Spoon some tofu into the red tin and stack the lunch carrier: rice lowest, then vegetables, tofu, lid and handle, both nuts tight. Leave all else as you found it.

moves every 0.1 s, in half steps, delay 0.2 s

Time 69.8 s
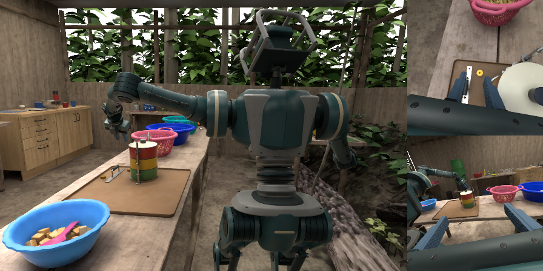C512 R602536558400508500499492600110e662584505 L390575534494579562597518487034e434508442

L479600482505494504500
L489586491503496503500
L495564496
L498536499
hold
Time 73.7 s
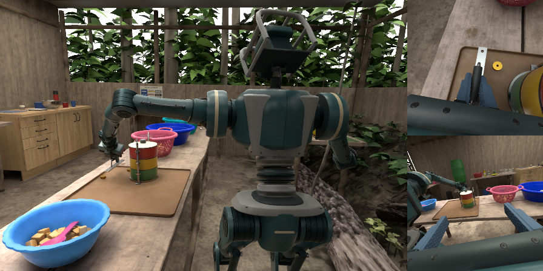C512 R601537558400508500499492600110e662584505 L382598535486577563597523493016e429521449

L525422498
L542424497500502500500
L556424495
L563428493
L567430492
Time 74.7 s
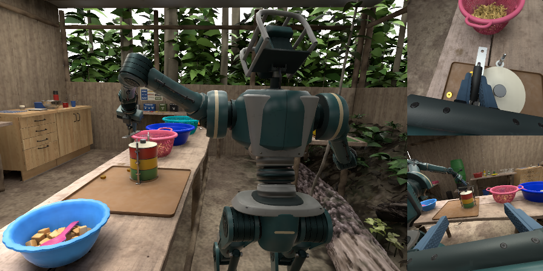C512 R601537558400508500499492600110e662584505 L408557533486576563597524493016e444495433

L541494495
L523512498
L511524499
L503518500
hold
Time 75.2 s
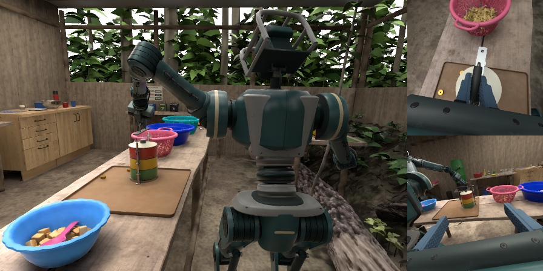C512 R601537558400508500499492600110e662584505 L420554531486576563597523493016e451487430

hold
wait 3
L500504500500500497500
L499508502501500496500
L497510503
L499510502
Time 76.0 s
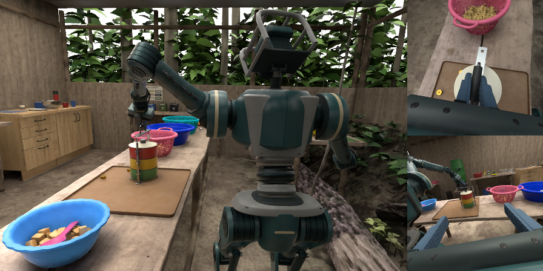C512 R602537558400508500500492600110e662584505 L420556531487577563597522493016e451488431

L501510498
L501510498
L500510500
L500510500
L500510500
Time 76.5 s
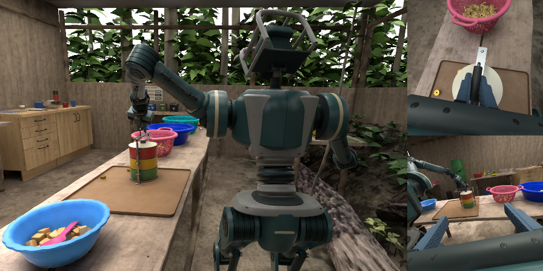C512 R601537558400508500500492600110e662584505 L420559532488576564597521493016e449489431

L501510498
L501510498
L500510500
L500508500
hold
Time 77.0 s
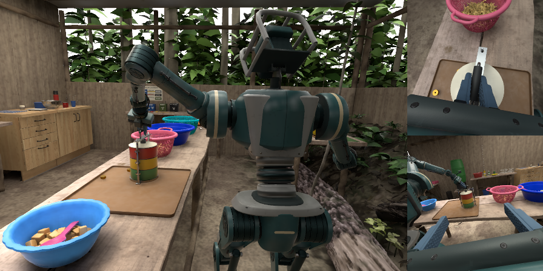C512 R601537558400508500500492600110e662584505 L420562532488576564597522493016e449489433

hold
L500500500500498500514
hold
hold
hold
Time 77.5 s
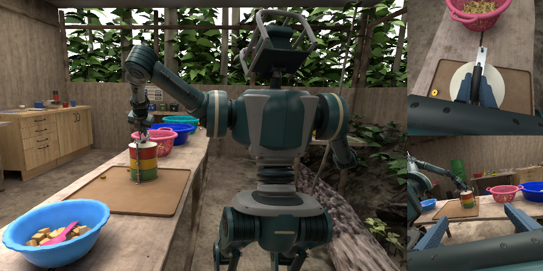C512 R601536558400508500500492600110e662584505 L420563532488576564597522493018e448489433

hold
hold
L503484487
L505468475500500500508
L504456474500498497500
L497452482498494493500
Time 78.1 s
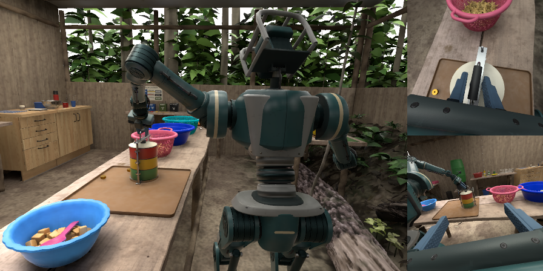C512 R601537559400508500500492600110e662584505 L420562531487576563597521493030e449489432

L485456490494484485500e503508487
L473464495491476479500e486518498
L457480498489468475500e476518513
L444498497489462473500
L429522497487452466500
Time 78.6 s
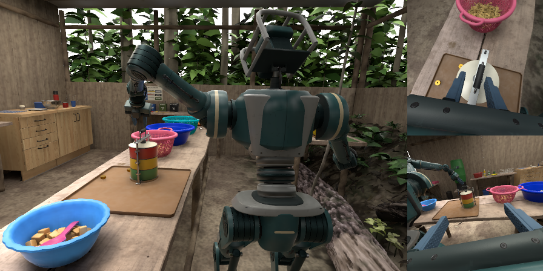C512 R602536558400508500500492600110e662584505 L417550526489580560599511504038e452491426

L416542497484440463500
L412560496480432462500
L413572494480428462500
L420582492480426468500
L427588490479424472500
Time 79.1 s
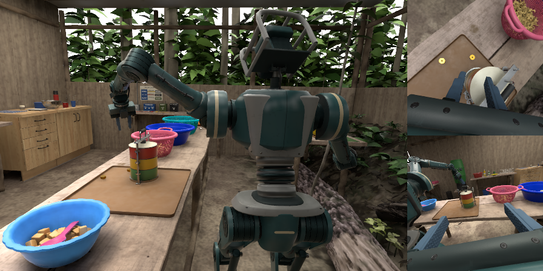C512 R602536558400508500500492600110e662584505 L397558525491590543583483552038e443491441

L436592493478424476500
L441598495478426479500
L450604494479426482500
L460600495479432488500
L474574494484454494500
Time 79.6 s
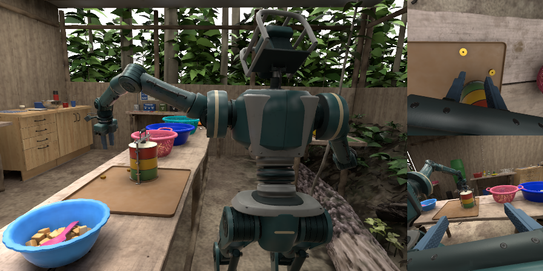C512 R602537558400508500500492600110e662584505 L378582523496598520522482596038e432502464

L488546495491474498500
L494528500496484499500e494540500
L496526502496486499500e494544498
L494528500496486499500e496552492
Re500502500 L495526503497488500500e496580486
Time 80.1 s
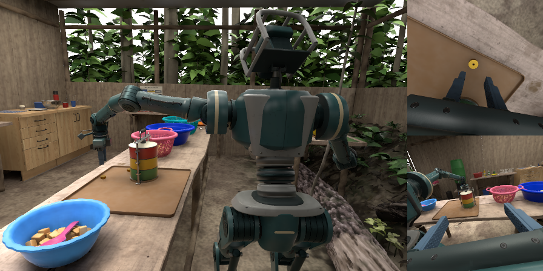C512 R602536558400508500500492600110e662584505 L372600522498600507482493598038e427520473

L492528501496484502500e500602487
L491536498494482500500
L495536496494484500500
L499520504
hold
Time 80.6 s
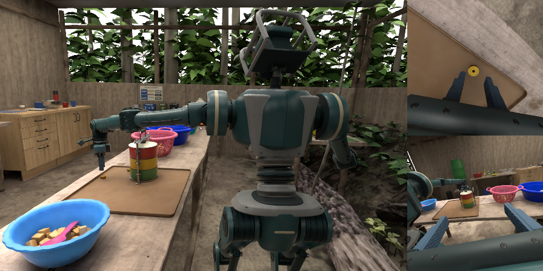C512 R601536558400508500499492600110e662584505 L371608521499600502467498594038e427542471

L498500499
hold
hold
hold
L506516500
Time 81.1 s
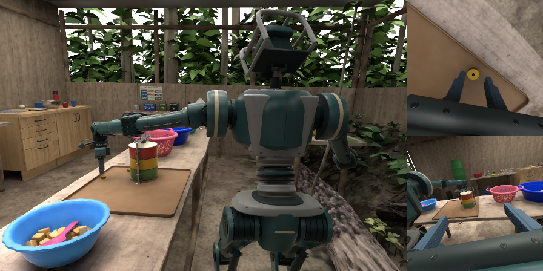C512 R602536558400508500500492600110e662584505 L371611522499600501464499593038e428544473

L510532498498500499500
L507540498
L503538500
L502524501
hold
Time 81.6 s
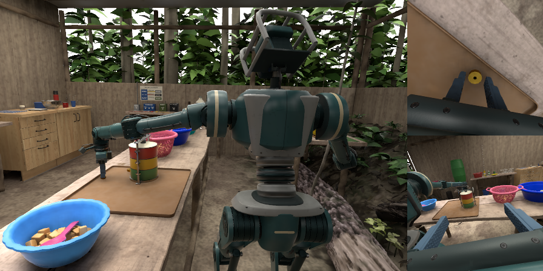C512 R601537558400508500500492600110e662584505 L372618521499600500464500593038e428547473

hold
L500498500500500500462
hold
L500500500
hold
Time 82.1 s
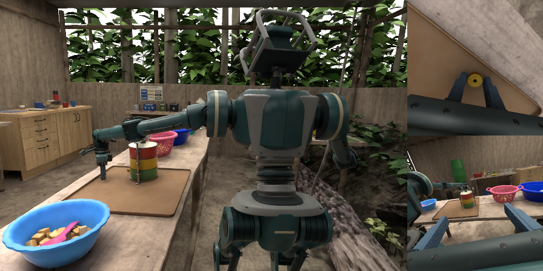C512 R601537558400508500500492600110e662584505 L372620521499600500464500593029e429549474

hold
hold
L501478498500498500500
L504458495500494500500
L508454494501490498500
L517464499501488498500e488414492
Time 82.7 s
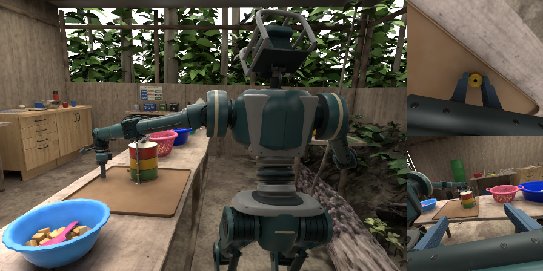C512 R601537559400508500499492600110e662584505 L372616521499600500462499593026e428548473

L520470498500486497500
L519468493498482499500
L518468491500482500500
L522458493501478498500
L539436488500464497500
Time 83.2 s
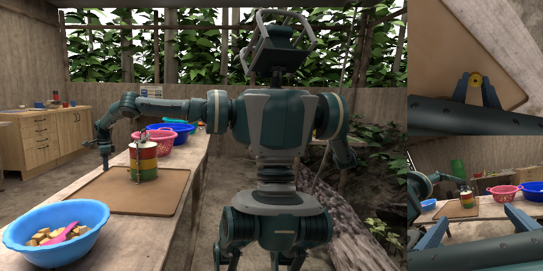C512 R601537558400508500500492600110e662584504 L376607521499600500451499587026e427525473

L554416483498452499500
L561408481498448499500
L562412482498448499500
L564414483498448499500
L567416483498448499500
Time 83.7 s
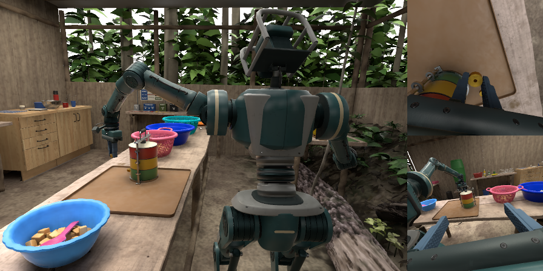C512 R602537558400508500499492600110e662584504 L389587517499600501421498561026e434497471

L568416482498448499500e565424479
L570418483500448497500e562438464
L571420484500450497500e555452447
L568430484498456499500e545466444
L558448487498464499500e531486442
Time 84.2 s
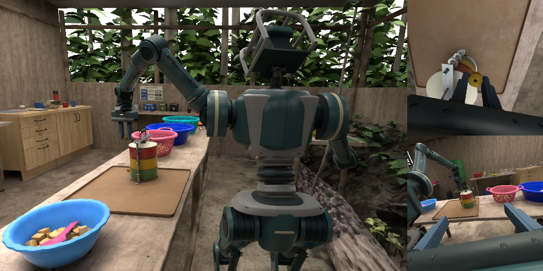C512 R602537558400508500499492600110e662584505 L407564512499600501401499515026e451474465

L545472491498474499500e507506446
L525502495498484499500e488518461
L511518499e483518480
L506514500500498500500e489510491
hold
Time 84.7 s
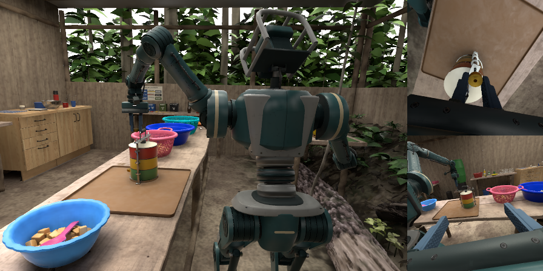C512 R602536558400508500499492600110e662584505 L419556508500600501401500488026e457471451

L500498500
hold
hold
L498512499
L498522499
L499524502
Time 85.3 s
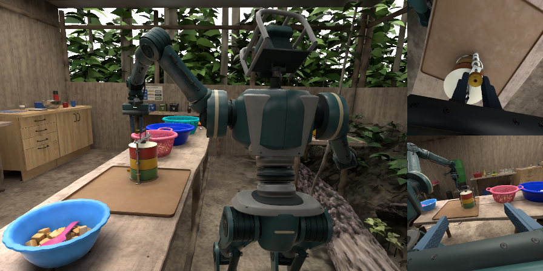C512 R601537558400508500500492600110e662584505 L420557508499600501401499488026e456472450

L496518505
hold
L499502502
hold
hold
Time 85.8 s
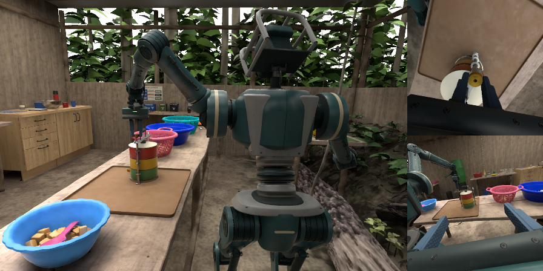C512 R601537558400508500500492600110e662584505 L419562509499600501401499488026e454474451

L500502503498502499500
L499506504
L498508506
L498508506
L499510504
L499514502
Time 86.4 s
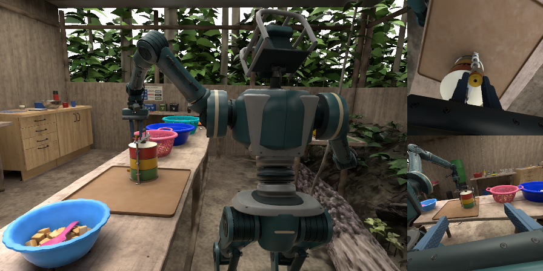C512 R601536558400508500499492600110e662584505 L419563510500600500401500489026e453474453

L499502502500500500500
L499498502
hold
hold
hold
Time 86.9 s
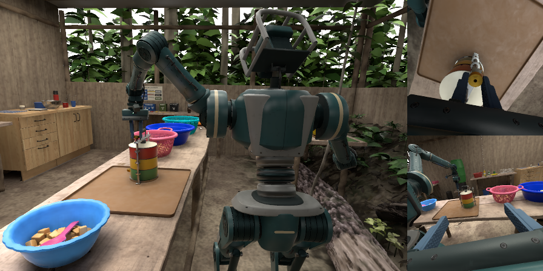C512 R601537558400508500499492600110e662584505 L419564509500600499401500488026e452474453

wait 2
L500500500
L500502500
L500506500
L499506502
L499506502
hold
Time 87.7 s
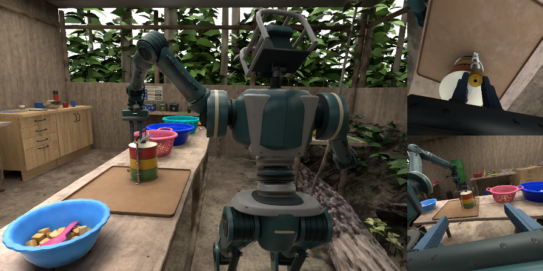C512 R602536558400508500500492600110e662584505 L419564509500600499401500488026e453474453

hold
L500504500
hold
hold
L499502502
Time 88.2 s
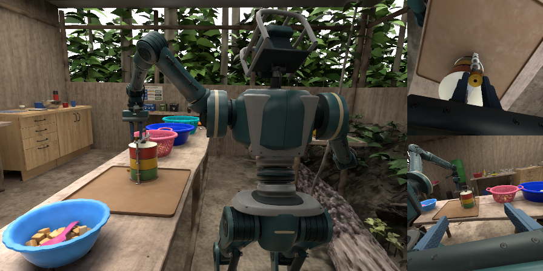C512 R602537558400508500500492600110e662584505 L419565509500600499401500488026e452474453

L499504502
L499504502
L499506502
hold
hold
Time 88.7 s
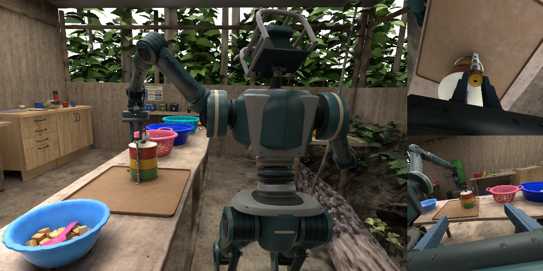C512 R602536558400508500499492600110e662584505 L419566509500600499401500488026e452475454

L499500502
L500502503
L500504503
L499506502
hold
hold
L500506503
hold
L502504501
hold
hold
L502506501
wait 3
L503504500
L501504498
L498506499
L499506502
hold
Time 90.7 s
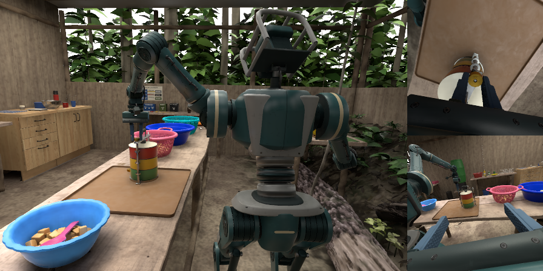C512 R602537558400508500500492600110e662584505 L419566509499600499401499488026e452475454

L499504502
L497506503
L499506504
L499504504
L502504504
hold
L503506505
hold
L504504501
L506506502
L504506501
L506504500
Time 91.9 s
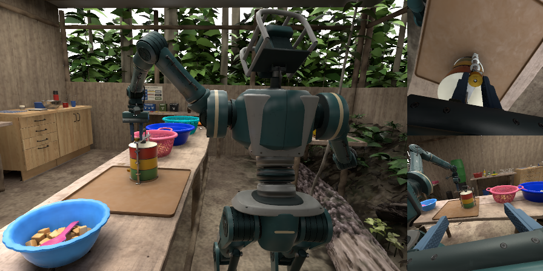C512 R601536558400508500500492600110e662584505 L419566509499600499401499488026e452474454

L504506498
L503506497
hold
L501506496
L500506494
L498506496
L495506496
hold
L494506498
L493506499
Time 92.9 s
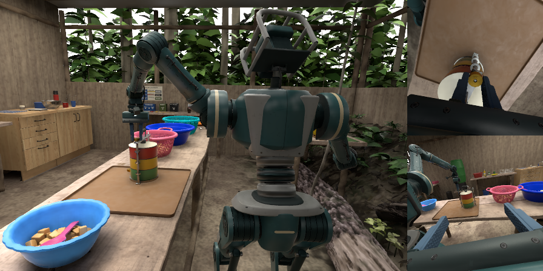C512 R602537558400508500500492600110e662584505 L419566509499600500401499489026e452475454

L494506500
L495504503
L496504507
L496506507
L501506508
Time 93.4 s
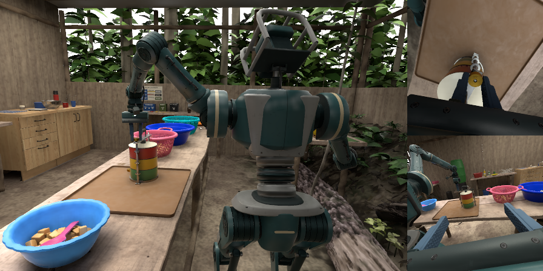C512 R602537558400508500499492600110e662584505 L418566509500600499401500488026e452475454

hold
L500504506
L503504503
L503504500
L503506500
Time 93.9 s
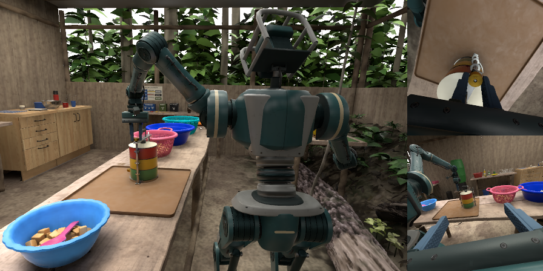C512 R602536558400508500499492600110e662584505 L418567509500600499401499488026e452475454

L503506497
hold
L501504496
hold
L501506496
L503506497
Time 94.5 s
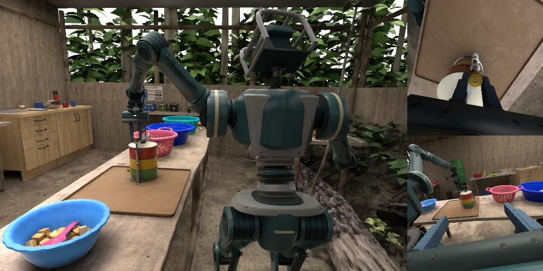C512 R602537559400508500500492600110e662584505 L418567509499600500401499489026e452475454

L505506497
L507506495
hold
L508506494
L511506493
L512506492
hold
L507506495
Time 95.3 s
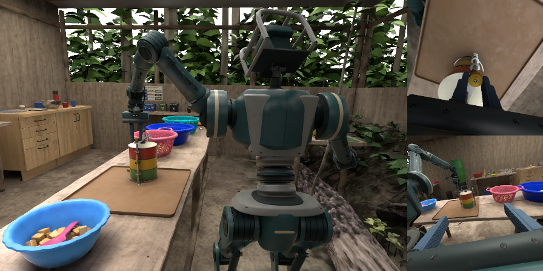C512 R601536558400508500499492600110e662584505 L419567509499600500401499488026e453474453

L505506497
hold
L504506495
L502506494
L501506493
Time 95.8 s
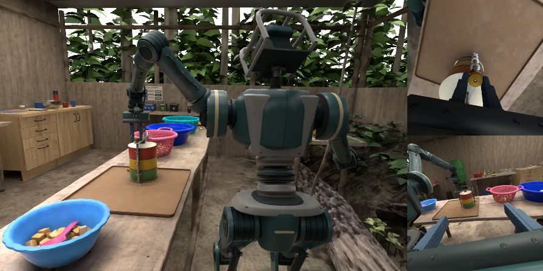C512 R602537558400508500500492600110e662584505 L419567508499600500401499488026e453474453

hold
L498506490
L496506489
L495506490
L492506491
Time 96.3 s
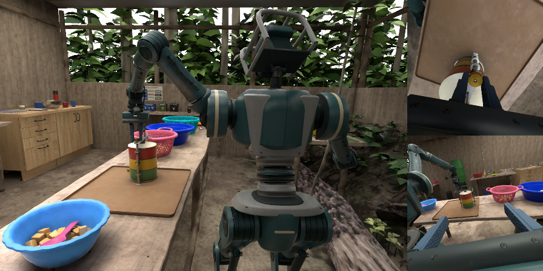C512 R602537559400508500500492600110e662584505 L419567508499600501401499489026e453474453

L498500499500500500500
hold
hold
hold
hold
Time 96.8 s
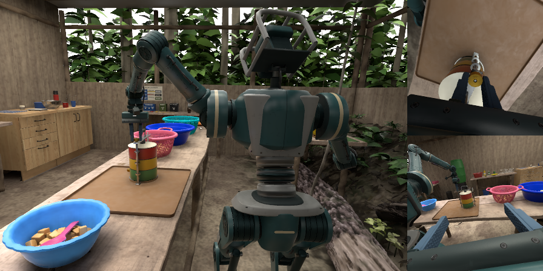C512 R601537558400508500499492600110e662584505 L419567508500600501401500489026e453474452

L500500497500548500500
L500502497500596500500
L500502497500612500500
L498502499502612501500
L498500499502614501500
L498500499502614501500
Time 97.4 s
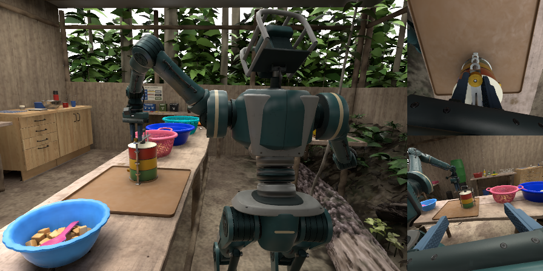C512 R602536558400508500499492600110e662584505 L419567508500600501410499544026e449479447

L496500499502614501500e479542472
L496500499503614500500
L494500500503614500500
L496500502502614501500
L496500502503612503500
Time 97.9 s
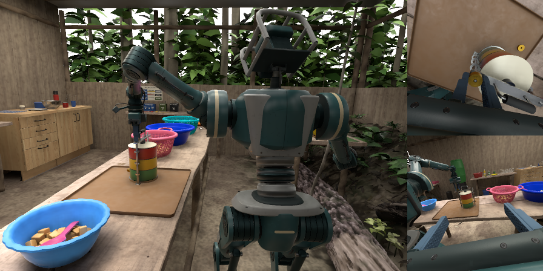C512 R602536558400508500499492600110e662584505 L419567507500600500497500600026e444490440

L496500505504614501500
L496500505503612500500
L496500505503612500500
L498500506503614500500
L498500506503614500500e489532491
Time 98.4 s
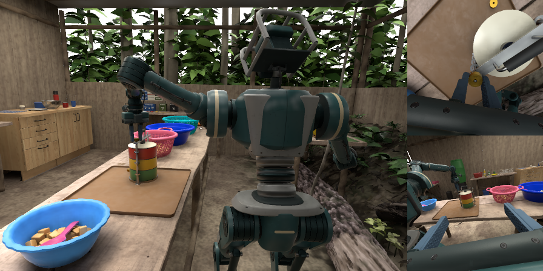C512 R602536558400508500499492600110e662584505 L419567507500600500587501550026e440498437

L499500507503614500500
L499498507503612500500
L499498507504614498500
L502498507503614497500
L502498507503614500500
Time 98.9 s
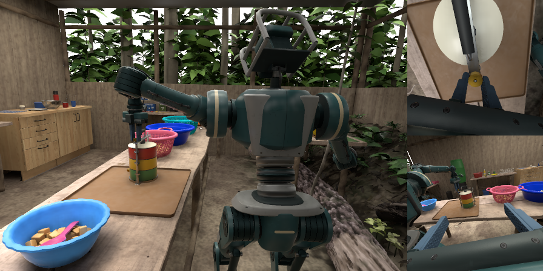C512 R601536558400508500499492600110e662584505 L418567507499600500584501446026e438504435

L502498507503614500500
L502498507501614498500e493522499
L502498507501614498500
L503498505503614500500
L503498505503598500510
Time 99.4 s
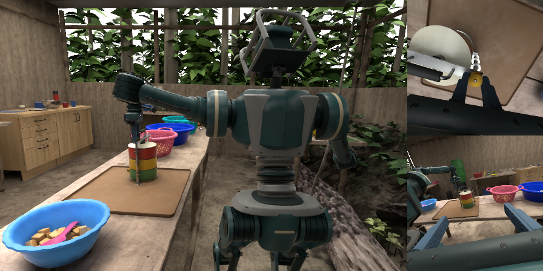C512 R601536558400508500499492600110e662584505 L418567507499600500492500400026e437509435

L503498505500516500508
L502498504500432500500e500498500
L501500498501392498500
L501500498501384498500
L500500500500384500500
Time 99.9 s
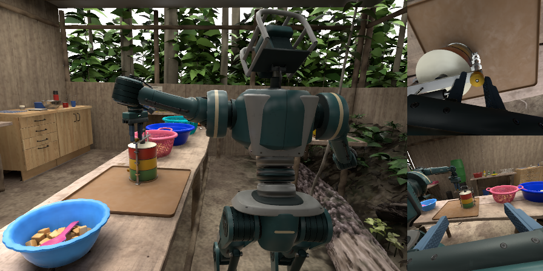C512 R602537559400508500500492600110e662584505 L418567508499600500457500410034e436511435

L500500500500384500500
L501500498500386500500e504488501
L501500498500384500500
L500500500501384498500
L500500500501384498500
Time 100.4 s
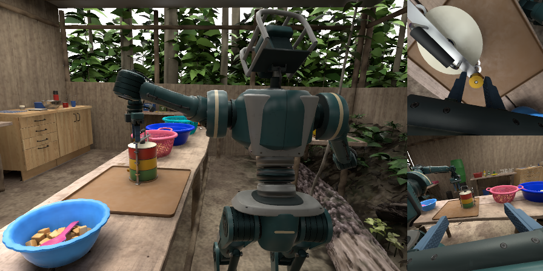C512 R602537558400508500500492600110e662584505 L418567507499600500561501421034e438506435

L500500500500384500500
L500500500498384499500e505480507
L500500500498384499500
L500502500500384500500
L500502500500384500500
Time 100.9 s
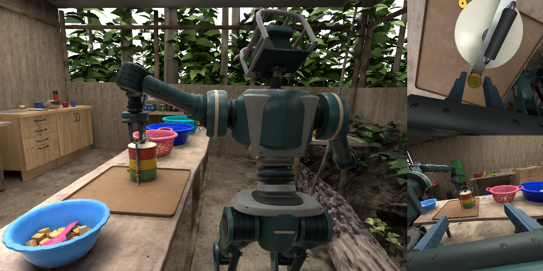C512 R602536558400508500500492600110e662584505 L418567508500600501598500518034e439500436

L500500500500384500500e511476509
L500500500498386499500
L501500498498384499500
L500500500500386500500
L500500500500386500500
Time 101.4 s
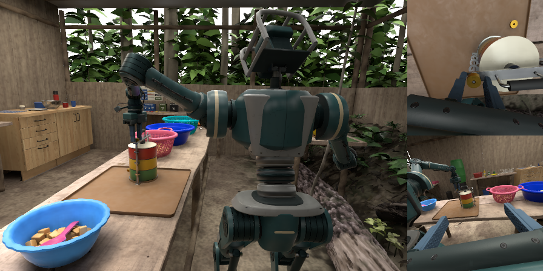C512 R601537558400508500500492600110e662584505 L418567508500600501528499596034e442493439

L500500500498386499500e514468517
L500500500498386499500
L500500497498384499500
L501500498497384500500
L500500500497386500500e523464532
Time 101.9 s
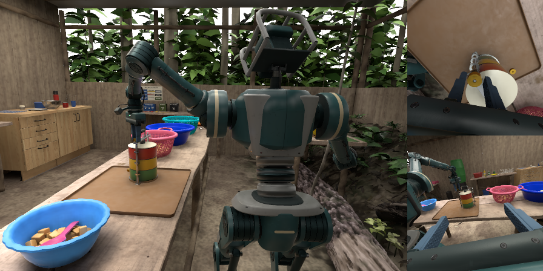C512 R601536558400508500500492600110e662584504 L418567508500600501427499568034e447483444

L500500500500402500467
L498500499500482500500
L500500500500570500500
L500500500503610500500
L500500500503616500500e474544462
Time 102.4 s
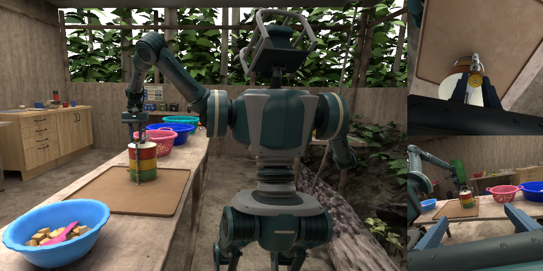C512 R602537559400508500500492600110e662584504 L418567508499600500400499497027e452476451

L500500500500616500500
L499500502500616500500
L499500502502616501500
L499500502503614500500
L499498502503616500500
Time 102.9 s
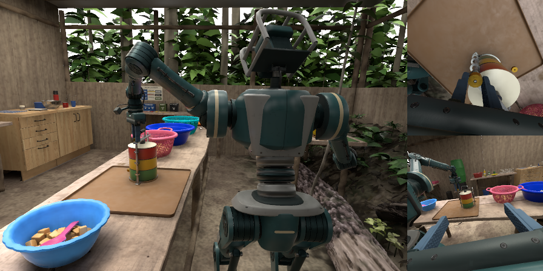C512 R602536558400508500499492600110e662584505 L419567507500600500449500586026e445486442

L499498504503616500500
L499498504502616501500e486536486
L499498504503616500500
L499498504503616500500
L499498504503614500500
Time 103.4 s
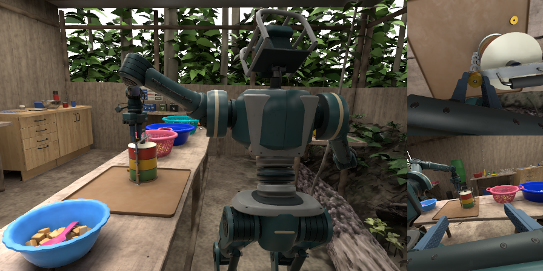C512 R601536558400508500499492600110e662584505 L419567507500600499553501585026e441495438

L500498506503616500500
L500498506503614500500
L500498506504616498500
L500498506504616498500
L502498507503616500500e491526495
